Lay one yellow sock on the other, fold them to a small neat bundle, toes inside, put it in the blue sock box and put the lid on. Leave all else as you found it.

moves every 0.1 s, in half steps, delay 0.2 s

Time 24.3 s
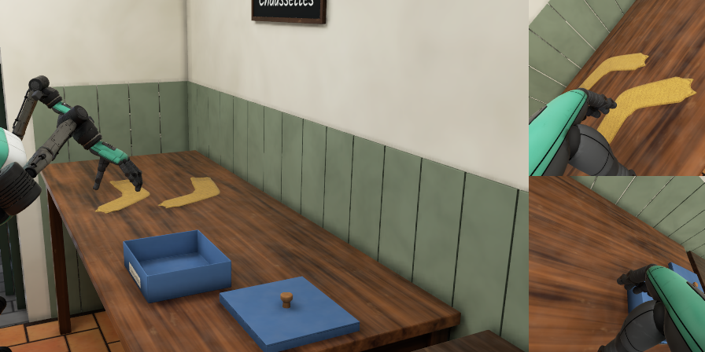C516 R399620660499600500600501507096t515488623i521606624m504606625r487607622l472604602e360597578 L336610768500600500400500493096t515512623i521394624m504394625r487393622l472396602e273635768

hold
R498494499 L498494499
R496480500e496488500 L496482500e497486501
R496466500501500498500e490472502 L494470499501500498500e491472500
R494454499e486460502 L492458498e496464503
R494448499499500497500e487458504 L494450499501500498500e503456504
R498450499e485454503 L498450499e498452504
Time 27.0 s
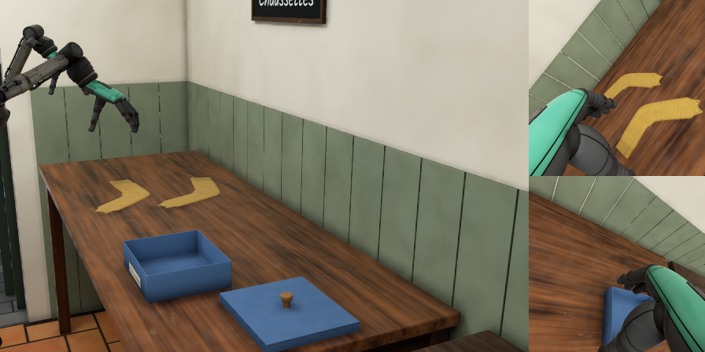C516 R399578660500600500600500507096t515488623i521606624m504606625r487607622l472604602e345552582 L336568768500600500400500493096t515512623i521394624m504394625r487393622l472396602e268589769

hold
B501505500
B502513500
B504522501
B506530502
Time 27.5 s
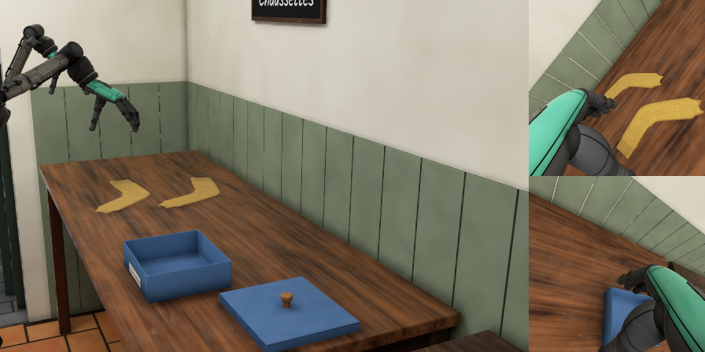C516 R400577662500600500600500506096t515488623i521606624m504606625r487607622l472604602e345552584 L336567769500600501400500493096t515512623i521394624m504394625r487393622l472396602e268589772

B507539502
B508546501
B509551501
B510555502
B511558502
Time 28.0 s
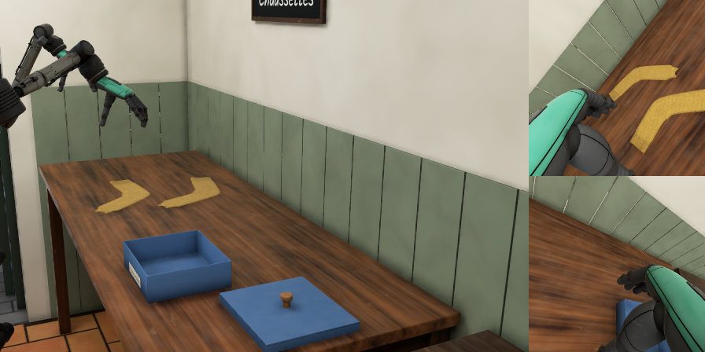C516 R402578686500600500600500507096t515488623i521606624m504606625r487607622l472604602e348552607 L338568793500600500400500493096t515512623i521394624m504394625r487393622l472396602e270589794

B511560502
B511560502
B511559502
B510557502
B509553502
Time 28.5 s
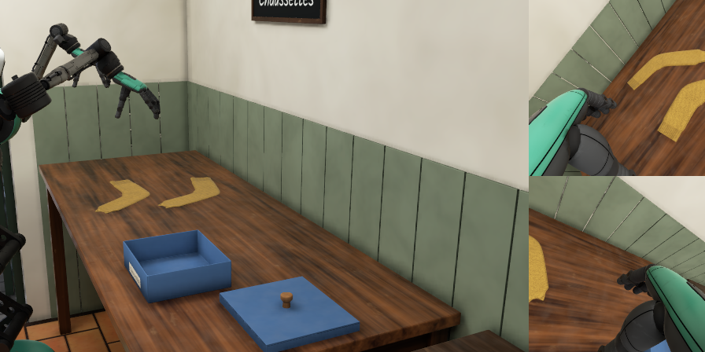C516 R406578720500600500600500508096t515488623i521606624m504606625r487607622l472604602e352552640 L341568827500600500400500492096t515512623i521394624m504394625r487393622l472396602e273589827

B509548502
B508541502
B506534501
B504526501
B503518501
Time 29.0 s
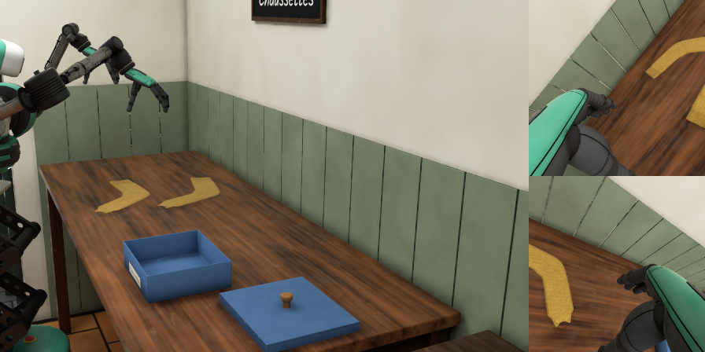C516 R408578745500600499600500508096t515488623i521606624m504606625r487607622l472604602e355552662 L342568851500600500400500491096t515512623i521394624m504394625r487393622l472396602e274589848

B502508500
hold
hold
hold
hold
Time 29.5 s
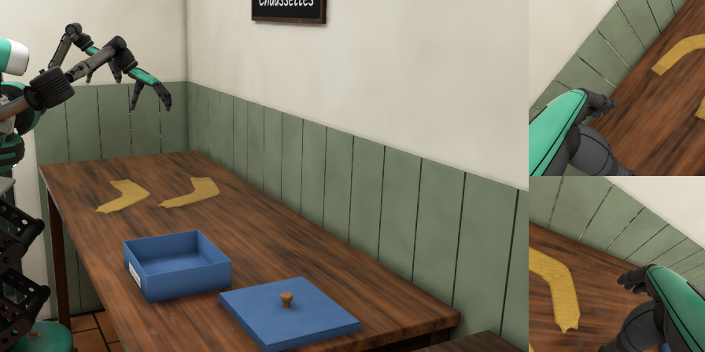C516 R408578751500600500600500509096t515488623i521606624m504606625r487607622l472604602e355552671 L343568857500600500400500491096t515512623i521394624m504394625r487393622l472396602e275589857

hold
hold
hold
hold
hold
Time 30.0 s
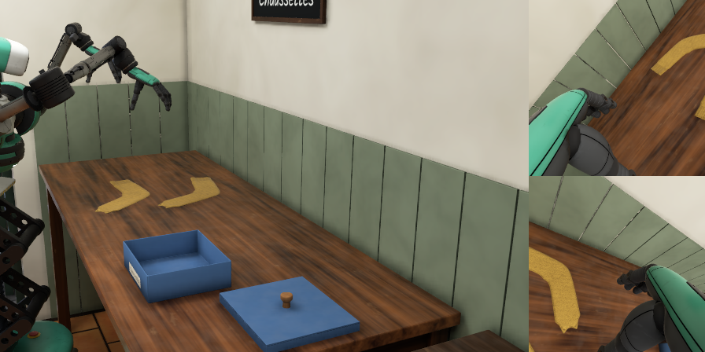C516 R408578751500600500600500509096t515488623i521606624m504606625r487607622l472604602e355552671 L343568857500600500400500491096t515512623i521394624m504394625r487393622l472396602e275589857

hold
E488512
E464538
E436568
E418586
E421583
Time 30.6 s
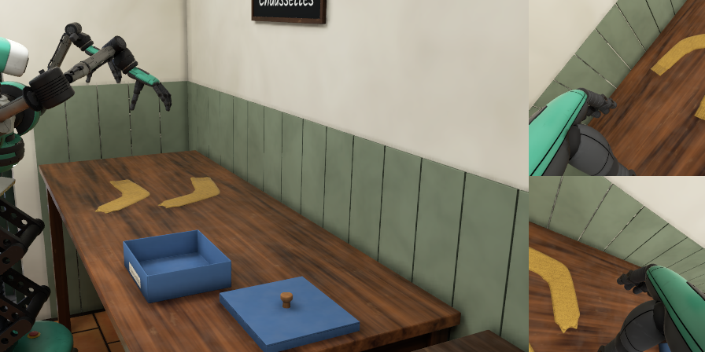C516 R408578751500600500600500509096t515488623i521606624m504606625r487607622l472604602e355552671 L343568857500600500400500491096t515512623i521394624m504394625r487393622l472396602e275589857

E444559
hold
hold
hold
hold
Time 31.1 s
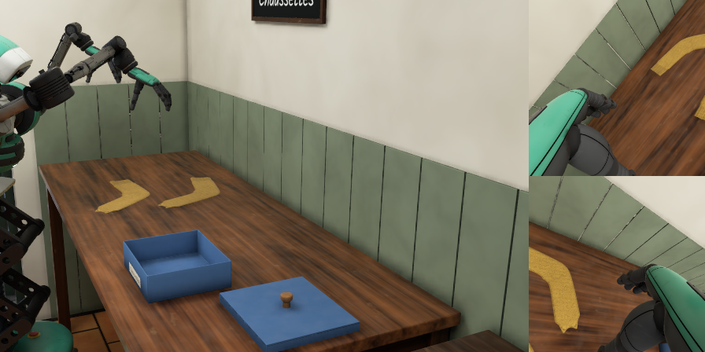C516 R408578751500600500600500509096t515488623i521606624m504606625r487607622l472604602e355552671 L343568857500600500400500491096t515512623i521394624m504394625r487393622l472396602e275589857

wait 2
Rt500501501i500499501m500498500r500498500l500499501 Lt500499500i500501500m500502500r500502500l500501501
R500500500t500507501i500493501m500493500r500493500l500495503 Lt500493501i500507501m500507500r500507500l500505503
Rt500511501i500488501m500488500r500488500l500492504 L500502500t500489501i500512501m500512500r500512500l500508504
R500502500t500515501i500486501m500488500r500488500l501492504 Lt500485501i500514501m500512500r500512500l500508504
Rt500513500i500488500m500488500r500488500l501492504 Lt500487500i500512500m500512500r500512500l501508504
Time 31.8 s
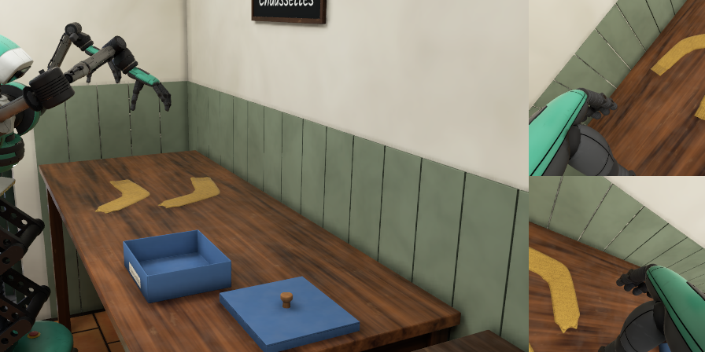C516 R408578751500600500600500509089t515495624i521598625m504599625r488600622l472600605e355552671 L343568857500600500400500491089t515505624i521402625m504401625r488400622l472400605e275589856

Rt500512500i500489500m500488500r500488500l500492503 Lt500488500i500511500m500512500r500512500l501507503
Rt500513500i500490500m500488500r500488500l500491502 Lt500487500i500511500m500512500r500512500l501510502
Rt500513500i500489500m500488500r500488500l500489501 Lt500487500i500512500m500512500r500512500l500512501
Rt500511500i500488500m500488500r500488500l500487500 Lt500489500i500512500m500512500r500512500l500511500
Rt500509500i500488500m500488500r500488500l500489500 Lt500491500i500512500m500512500r500512500l499510500
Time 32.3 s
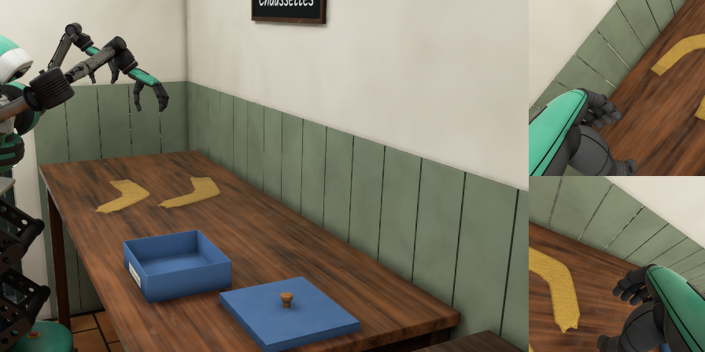C516 R408578751500600500600500509054t515513624i521581626m504582625r488582622l472587609e356552671 L343568857500600500400500491054t515487624i521419626m504418625r488418622l473414610e274589856

Rt500508500i500494500m500495500r500495500l500489500 Lt500492500i500506500m500505500r500505500l500510500
Rt500502500i500495500m500495500r500495500l500495500 Lt500498500i500504500m500505500r500505500l500504500
Rt500503500i500498500l500496500 Lt500497500l500504500
Rt500503499i500496499 Lt500497499i500504499l500502500
Rt500501500i500499500 Lt500499500i500501500l500501500
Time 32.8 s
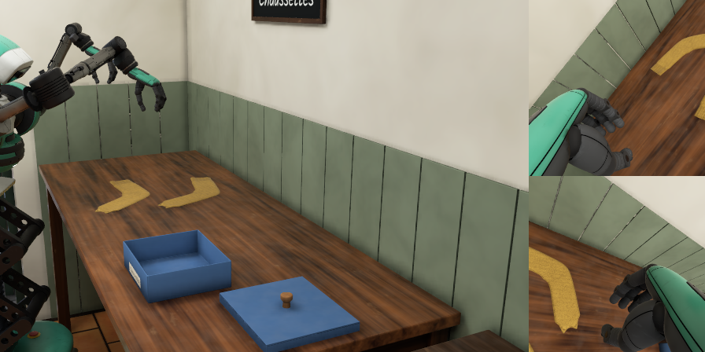C516 R408578751500600500600500509030t515524624i521568626m504569625r488569622l472571609e356552671 L343568857500600500400500491029t515476624i521432626m504431625r488431622l473428609e274589856

Rt500501500 Lt500499500l500501500
Ri500501500
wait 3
L500502504498500500500
L503506512496500500500
L508514521494500497500
L511524529490500497500e504522498
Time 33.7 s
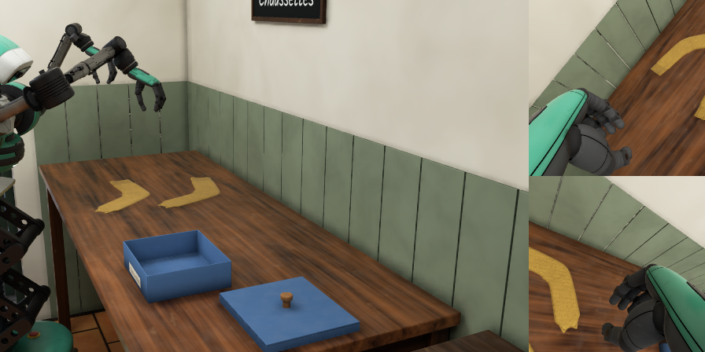C516 R408578751500600500600500509026t515526624i521567625m504568625r488568622l472570609e356552671 L343568857500600499400500491026t515474624i521433626m504432625r488432622l472430609e274589856

L514534538486502496500e510532497
L521542545484502496500e513536495
L529554548483504494500e513534495
L535566546481504494500e517540494
L545580544481506494500e527548491
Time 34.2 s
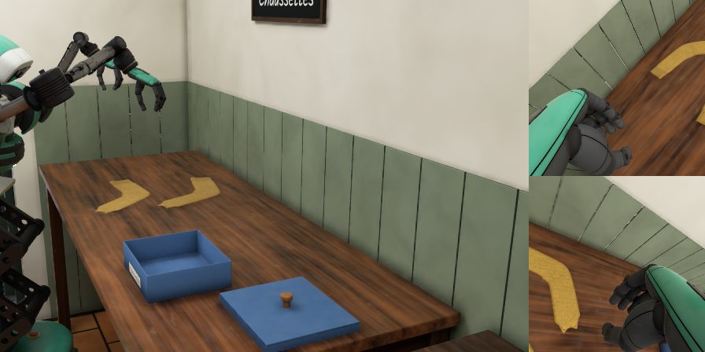C516 R408578751500600500600500509026t515526624i521567625m504568625r488568622l472570609e355552671 L348579868504599485400503493026t515474624i521433626m504432625r488432622l472430609e277597856

L558588535481510494500e538546488
L570596522483512494500e546548483
L582600507485514494500e555546480
L594602489487518494500e565540477
L606600470489520495500e571534474
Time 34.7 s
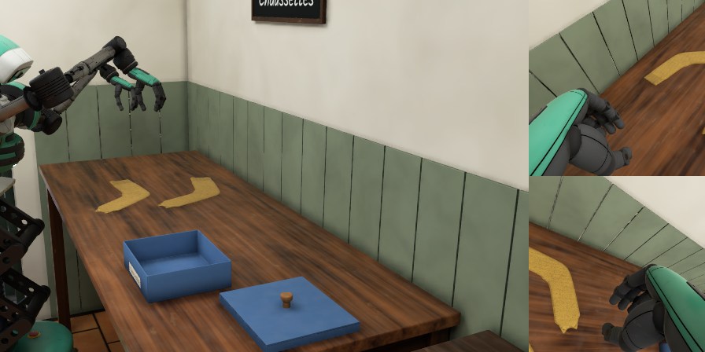C516 R408578751500600500600500509026t515526624i521567625m504568625r488568622l472570609e356552671 L366603875506594467400507503026t515474624i521433626m504432625r488432622l472430609e288610852

L614594451493522495500e578524471
L618584435498524496500
L617568425505526495500
L612556416511528495500
L605542413515528496500e577484463
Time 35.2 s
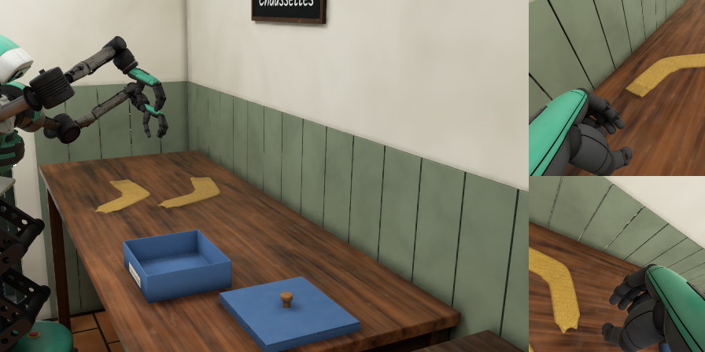C516 R408578751500600500600500509026t515526624i521567625m504568625r488568622l472570609e355552671 L397627860501592461404511525026t515474624i521433626m504432625r488432622l472430609e309614844

L596528415517528494500e570476466
L586516421521526494500e565470463
R498498500 L575506428523524495500e556466464
L565496439523520493500e550466466
L554494452523518493500e542468469
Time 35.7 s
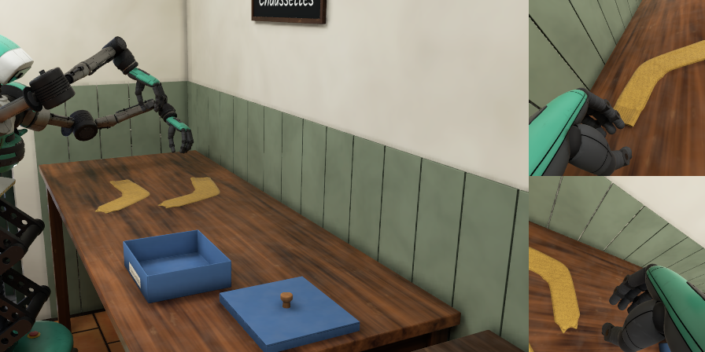C516 R408578751500600500600500508026t515526624i521567625m504568625r488568622l472570609e356552671 L420634840496597476413508549026t515474624i521433626m504432625r488432622l472430609e326609835

L545490463523516495500e533468474
L533488474519512494500e526474481
L524488481515510496500e518480482
L518488488510506497500e514482485
L509494493506504497500e507492493
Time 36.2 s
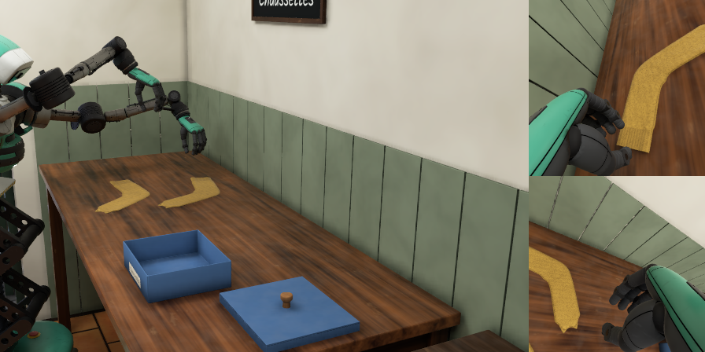C516 R408578751500600500600500509026t515526624i521567625m504568625r488568622l472570609e356552671 L433633829499600496422502562026t515474624i521433626m504432625r488432622l472430609e337600827

L502496498e500498500
Le500500502
L500500500
hold
hold
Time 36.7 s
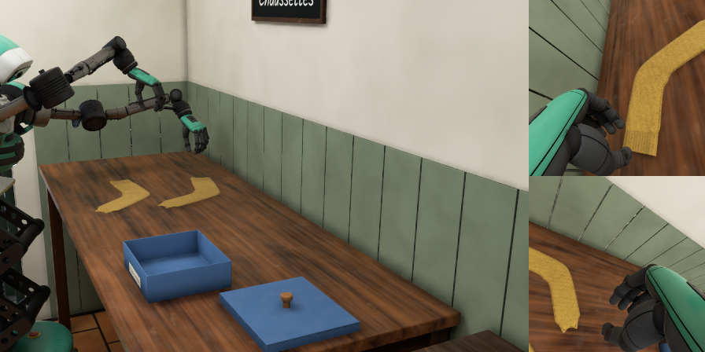C516 R408578751500600500600500509026t515526624i521567625m504568625r488568622l472570609e355552671 L435631828500600500424500564026t515474624i521433626m504432625r488432622l472430609e339598825

R498500502502500500500
R495504509507500505500
R489510523517500510500e502506496
R484514534526502515500e503508494
R477514544536502522500e505514491
R470514553545504529500e508520487
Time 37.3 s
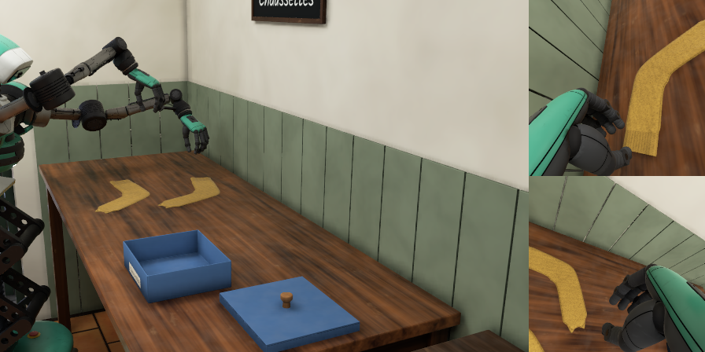C516 R407579755495599509600505508026t515526624i521567625m504568625r488568622l472570609e356553670 L435631828500600500424500564026t515474624i521433626m504432625r488432622l472430609e339598825

R463506562554508536500e508520485
R456496567561512547500e510524487
R452482569566516556500e510528485
R456468567571522567500e512532483
R465448562574528577500e508534479 L500498500
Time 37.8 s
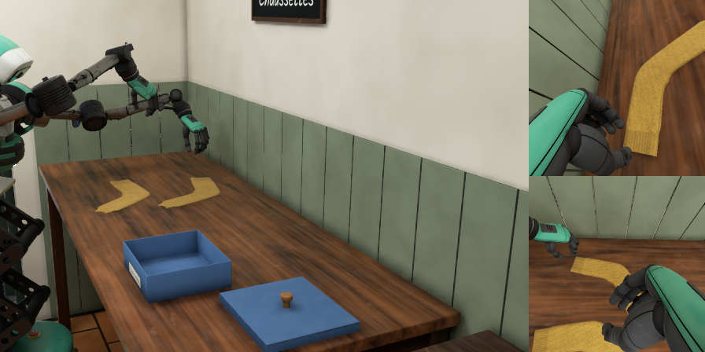C516 R396580773466577554593534510026t515526624i521567625m504568625r488568622l472570609e358559667 L435631828500600500424500564026t515474624i521433626m504432625r488432622l472430609e339598825

R476428550576530589500e508532481
R496416534577534602500e507542475
R522408515577538614500e507540477
R551414492576538624500e505544474
R578426471573538631500e503546474
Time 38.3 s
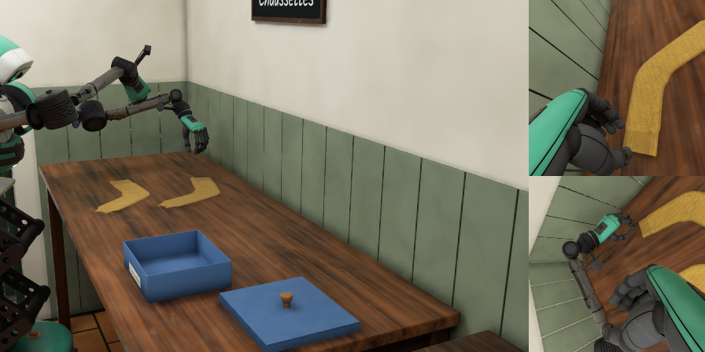C516 R389562787458499591555579527026t515526624i521567625m504568625r488568622l472570609e360566663 L435631828500600500424500564026t515474624i521433626m504432625r488432622l472430609e339598825

R600452453573536637500e503548476
R609486448571532637500e502548482
R604526456565530632500
R579562479556526625500
R545598507544520620500e505552525
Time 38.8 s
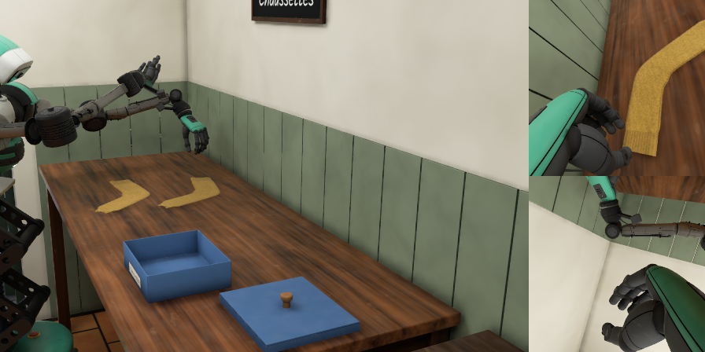C516 R414544779542436564475559576026t515526624i521567625m504568625r488568622l472570609e361578657 L435632828500600500424500564026t515474624i521433626m504432625r488432622l472430609e339598825

R517622530533518615500e506554539
R500638536523520611500e505556545
R498642520518526609500e501556542
R505630493516532605500e496552534
R512612465515538596500e493544523
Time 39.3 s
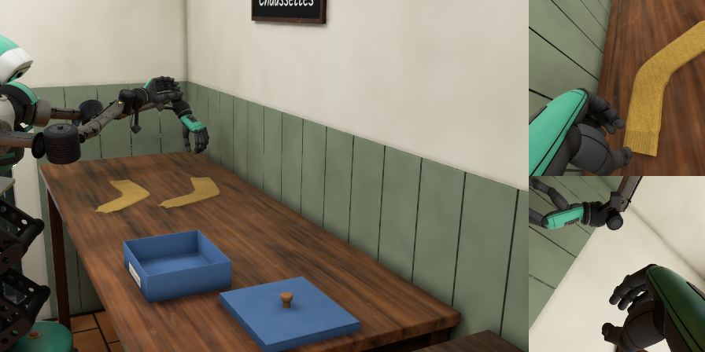C516 R428574779595502532469486594026t515526624i521567625m504568625r488568622l472570609e362591664 L435631828500600500424500564026t515474624i521433626m504432625r488432622l472430609e339598825

R514602447512542590500e492542517
R509594443511540582500e492540513
R500588444509538576500e491536511
R490578448506536569500e491530511
R481568456503530561500e491526511
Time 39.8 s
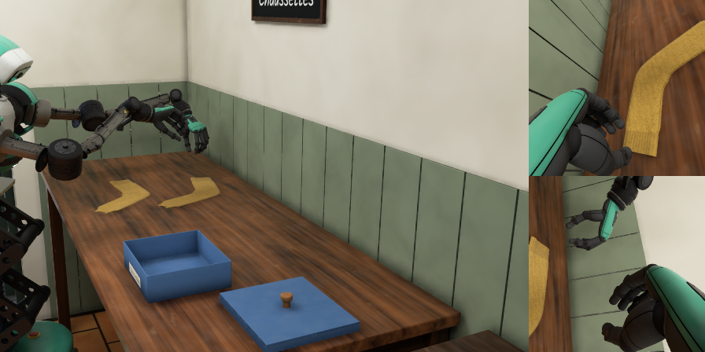C516 R429608769564576508526469591026t515526624i521567625m504568625r488568622l472570609e361604670 L435631828500600500424500564026t515474624i521433626m504432625r488432622l472430609e339598825

R476558463502524553500e493524509
R475546471501520546500e493518507
R478536477500516538500e495514507
R482526484499512526500e496510504
R487516488500508518500e496508502
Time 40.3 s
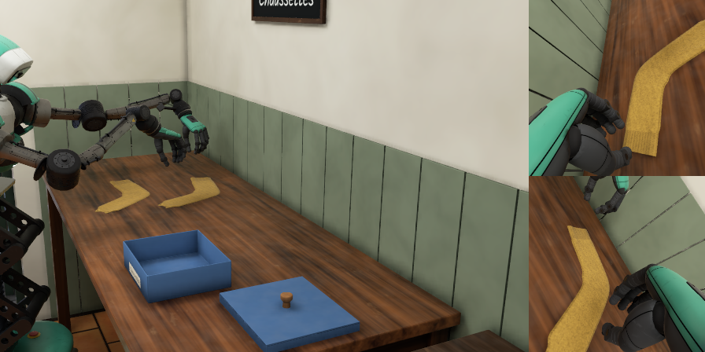C516 R422627758515599501561490579026t515526624i521567625m504568625r488568622l472570609e358611672 L435631828500600500424500564026t515474624i521433626m504432625r488432622l472430609e339598825

R493506493
hold
hold
R500500500
hold
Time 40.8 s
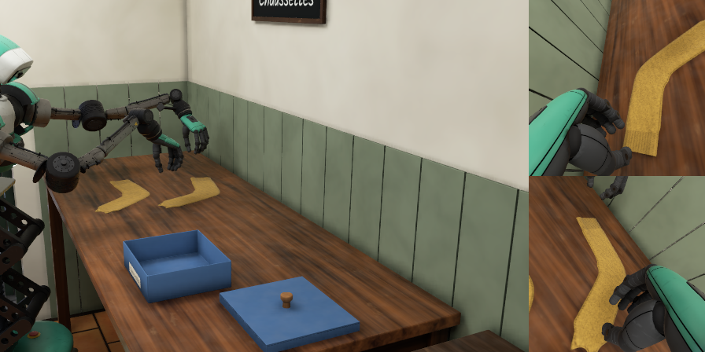C516 R419631755500600500567500575026t515526624i521567625m504568625r488568622l472570609e357613673 L435631828500600500423500564026t515474624i521433626m504432625r488432622l472430609e339598825

R500504500 L500504500
R500518500 L500520500
R500542498 L500542500
R500570498500502500500 L500568498
R500584498 L500584498502500502500
R500582500 L500584500
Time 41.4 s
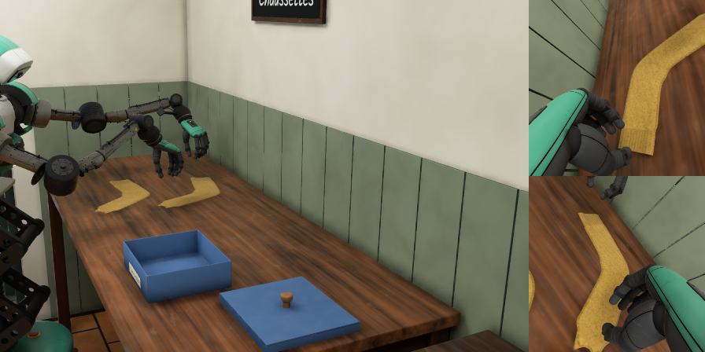C516 R419638755500600500567500574026t515526624i521567625m504568625r488568622l472570609e356615672 L435638828500600500423500564026t515474624i521433626m504432625r488432622l472430609e339600825

R500570500 L498570500
R498554500 L498552500
R500534500500500500500 L500534500
R500518500 L500518500
R500508500 L500508500
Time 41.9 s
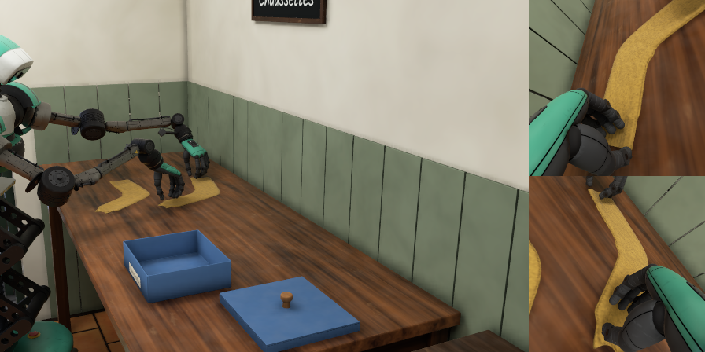C516 R419658755500600500567500574026t515526624i521567625m504568625r488568622l472570609e352624672 L435658828499600500423499564026t515474624i521433626m504432625r488432622l472430609e339606821

R498506500 L498506500
L498506500i500499500
R500502500
hold
hold
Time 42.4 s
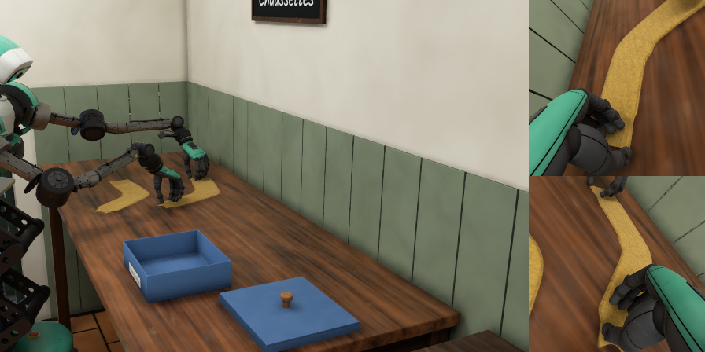C516 R419659755500600500567500574026t515526624i521567625m504568625r488568622l472570609e351624672 L435659828500600500423500564025t515474624i521434625m504433625r488432622l472430609e339606821

Li500498500
hold
R500502500 L498506500
R500506500
R502508500 L498508502
R500508500 Li501498501m500499501
hold
L500508500
Li500498501
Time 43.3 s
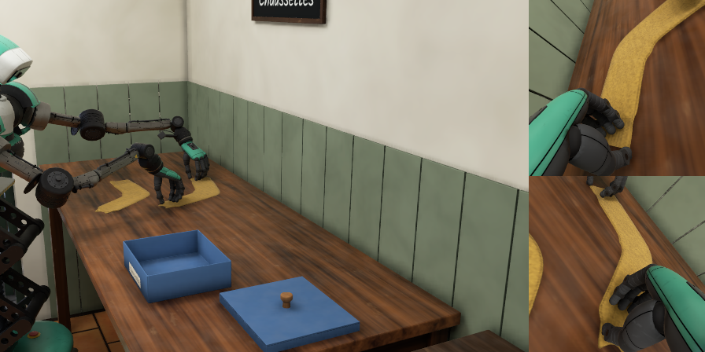C516 R419660755500600500567500574026t515526624i521567625m504567625r488568622l472570609e351625672 L435659828500600500423500564026t515474624i521433625m504433625r488432622l472430609e339606821

Ri500501500
Rt500504500i500497500m500496500r500495500l500495500 Lt500496500i500503500m500504500r500505500l500505500
Rt500505500i500496500m500495500 Lt500495500i500505500m500505500
Rr500495500l500495500 Li500505500m500505500r500505500l500506500
Rt500505500i500496500m500495500r500495500l500494500 Lt500496500i500505500m500505500r500505500l500506500
Rt500504500i500496500m500495500r500495500l500494500 Lt500496500i500505500m500505500r500505500l500506500
Rt500505500i500496500m500495500r500494500l500494500 Lt500496500i500505500m500505500r500505500l500506500
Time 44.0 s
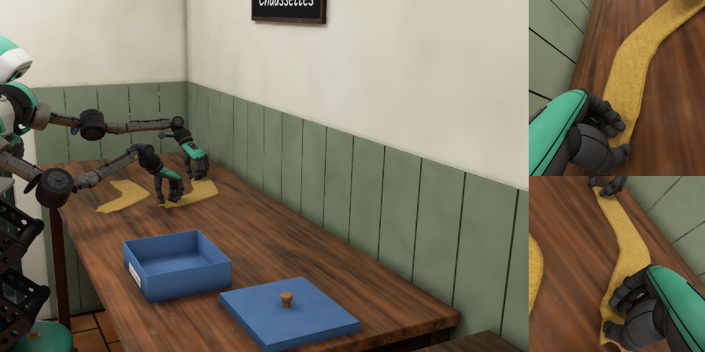C516 R418660755500600500567500574018t515530624i521563625m504563625r488562622l472564609e351625672 L435659827500600500423500564016t515469624i521438625m504438625r488438622l472436610e339606821

Rt500505500i500496500m500495500r500494500l500494500 Lt500496500i500505500m500505500r500505500l500506500
Rt500505500i500496500m500495500r500494500l500494500 Lt500496500i500505500m500505500r500505500l500506500
Rt500506500i500496500m500495500r500494500l501494500 Lt500495500i500505500m500505500r500505500l500506500
Rt500506500i500496500m500495500r500494500l501494500 Lt500495500i500505500m500505500r500506500l501506500
Rt500506500i500496501m500495500r500494500l500495500 Lt500495500i500506500m500505500r500506500l501505499
